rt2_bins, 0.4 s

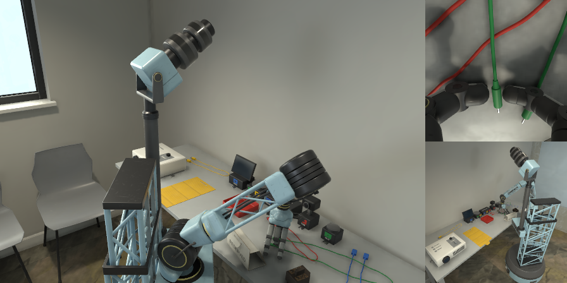R 477 290 803, -4 -1 -100, -37 -93 2, 15, tips 0 -21 157, 30 122 159, 0 18 159, -30 122 159. Base. Camera 126 -955 1794, 3 93 -38, 100 -2 2

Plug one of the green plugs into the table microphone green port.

0 129 128 129 128 128 128 246 128 131 128 128 128 128 128 124 127 128 128 128 128 128 128
